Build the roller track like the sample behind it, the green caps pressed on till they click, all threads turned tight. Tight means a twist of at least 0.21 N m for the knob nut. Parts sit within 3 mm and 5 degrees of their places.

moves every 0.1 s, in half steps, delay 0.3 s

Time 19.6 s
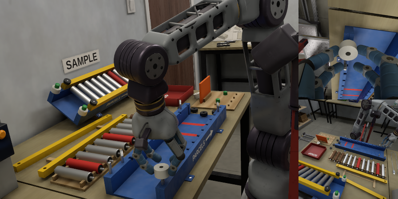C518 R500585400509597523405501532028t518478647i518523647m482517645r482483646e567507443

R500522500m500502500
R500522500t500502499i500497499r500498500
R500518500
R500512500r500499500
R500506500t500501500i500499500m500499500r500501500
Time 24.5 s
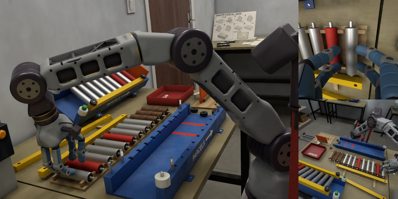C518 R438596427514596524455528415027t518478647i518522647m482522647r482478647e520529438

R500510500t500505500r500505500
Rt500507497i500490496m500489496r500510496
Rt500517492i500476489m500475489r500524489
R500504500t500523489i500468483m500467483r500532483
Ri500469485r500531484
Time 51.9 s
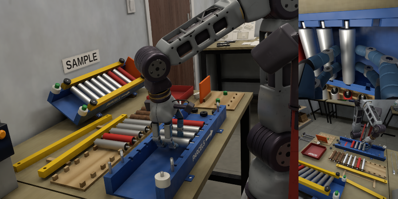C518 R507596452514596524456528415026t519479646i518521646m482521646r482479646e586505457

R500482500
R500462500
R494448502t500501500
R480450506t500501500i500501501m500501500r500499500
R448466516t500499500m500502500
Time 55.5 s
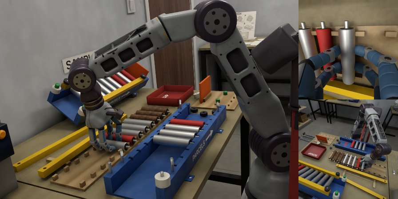C518 R459601467514596524455528415020t518481646i518518645m482518646r482481646e541514455

R575438529484500508500
R588454535482500510500
R598470538480500509500
R601478538480500509500
R603486539480500509500
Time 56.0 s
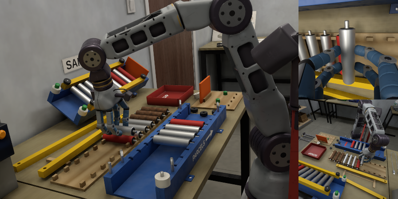C518 R470588471510598516454519413020t519481645i518518645m482518646r482481646e560507458

R603490539481500511500
R603496539479500512500
R602498537478500510500
R601504538480500509500
R601508538481500508500
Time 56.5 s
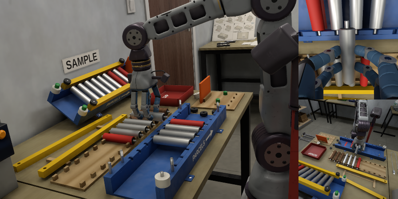C518 R496583480500600498453498412020t519481645i518518645m482518646r482481646e589505456

R597516536482500510500
R587522533482500510500
R563524525487500506500
R537524516494500502500
R516516506
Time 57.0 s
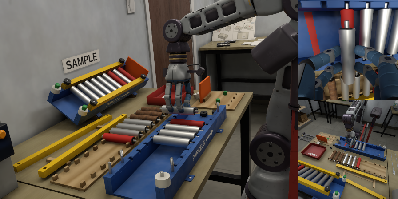C518 R521586489490597480454478414020t519481645i518518645m482518646r482481646e601507444

R506506501499500498500
hold
hold
R500510500
R500520500501500502500
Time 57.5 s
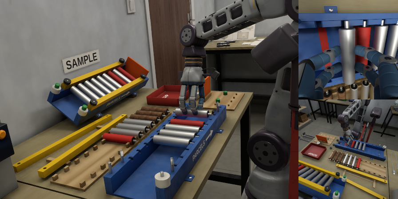C518 R528590491488596475455472415020t519481645i518518645m482518646r482481646e600507442

R500524500
R500520500
R500516500
R500510500t500519491i500472487m500471486r500530485
R500506500t500507498i500490497m500489497r500511497
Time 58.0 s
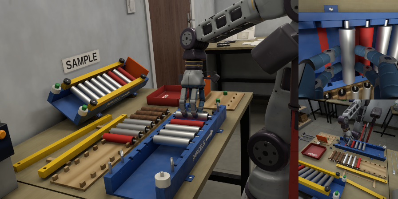C518 R528594491488596475455472415020t519481645i518518645m482518646r482481646e599507442

Rt500499500i500500501m500500501r500500501
Ri500501500m500501500r500499500
hold
R500502500
hold
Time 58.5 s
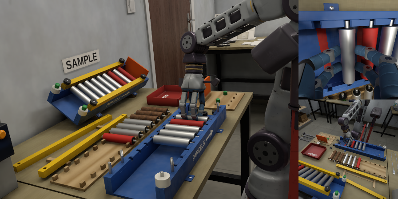C518 R528595492488596475455472415024t519480646i518519647m482520647r482480647e599506443

R500498500
R500480500m500498499
R497462499i500498499
R491450497502500499500
R477452494505500497500t500499500i500501500m500502500r500499500
R442466486513500494500t500499501i500503501m500503501r500498500
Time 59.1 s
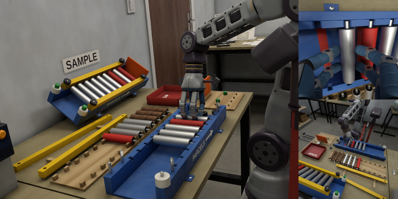C518 R528593492488596475455472415024t519480646i518520646m482520646r482479646e600507442

R411482478519500489500r500499500
R392496472524500486500t500499501r500499500
R385504469525500488500
R383510470525500488500
R383514470524500489500
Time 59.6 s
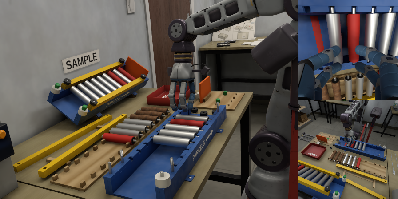C518 R515585489494599486454484413026t519479646i518521646m482522646r482478646e597505451

R384516472524500489500
R386518471525500488500
R389518471525500488500
R394518472521500488500
R418514478516500492500
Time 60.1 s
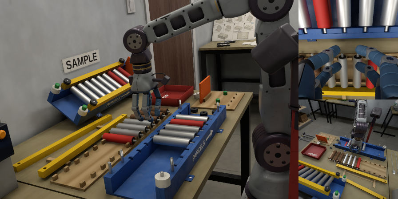C518 R486587482506599508453510412027t519478647i518521646m482522646r482478646e570506459

R445512486511500495500
R474504493506500498500
hold
hold
hold
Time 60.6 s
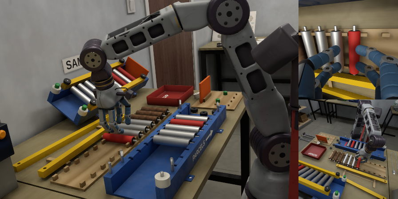C518 R465591477514596523455528415027t519478647i518522646m482522646r482478646e548511458

R498514501
R497528502
R497538502
R501536502
R500532500
